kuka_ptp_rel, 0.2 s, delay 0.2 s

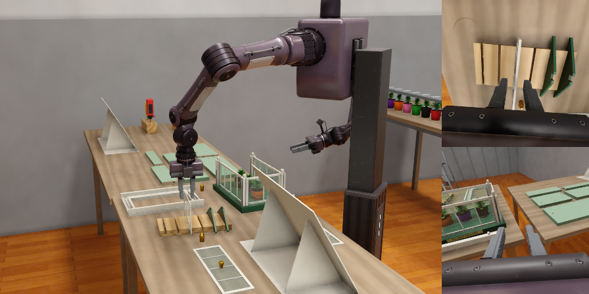R joints 6 70 -99 93 63 23 56, 294 -276 140, 78 56 -26, 59 -81 0, 34. L joints 83 68 -124 93 -49 -5 67, 392 410 122, 0 0 -100, -72 -69 0, 26. Torso joints 921. Base. Camera -582 1760 732, 51 -82 -26, -85 -52 -1

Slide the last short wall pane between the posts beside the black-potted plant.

L: PTP_REL {A1 -1.44, A2 -1.11, A3 -0.05, A4 -1.42, A5 1.36, A6 0.23, A7 -0.03}
